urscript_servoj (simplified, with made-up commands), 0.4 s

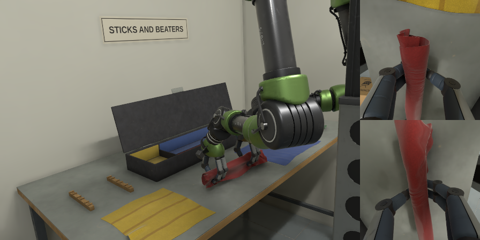R joints -35 -23 108 -27 -54 -135, 338 -92 842, 0 0 -100, -100 0 0, 12, tips 0 -14 144, 12 15 146, -12 15 146. L joints -31 -24 109 -25 -51 -140, 341 109 842, 0 0 -100, 100 0 0, 0, tips 0 6 143, 12 -9 145, -12 -10 145. Torso joints 750. Base. Camera -289 822 1295, 72 -65 -24, -68 -73 -8
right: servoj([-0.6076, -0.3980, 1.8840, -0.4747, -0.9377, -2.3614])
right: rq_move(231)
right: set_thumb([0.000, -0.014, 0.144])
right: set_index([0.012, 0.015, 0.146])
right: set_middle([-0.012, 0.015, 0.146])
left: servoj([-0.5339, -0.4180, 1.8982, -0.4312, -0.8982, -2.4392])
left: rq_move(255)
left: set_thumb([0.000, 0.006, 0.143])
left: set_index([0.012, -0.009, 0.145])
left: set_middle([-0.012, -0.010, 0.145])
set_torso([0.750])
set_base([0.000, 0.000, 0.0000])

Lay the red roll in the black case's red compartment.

right: servoj([-0.6061, -0.3987, 1.8979, -0.4695, -0.9495, -2.3700])
right: rq_move(255)
right: set_thumb([0.000, -0.012, 0.144])
right: set_index([0.012, 0.013, 0.145])
right: set_middle([-0.012, 0.011, 0.145])
left: servoj([-0.5346, -0.4207, 1.9126, -0.4275, -0.9098, -2.4451])
left: rq_move(254)
left: set_thumb([0.000, 0.002, 0.141])
left: set_index([0.012, -0.005, 0.144])
left: set_middle([-0.012, -0.007, 0.144])
set_base([0.000, 0.000, -0.0001])
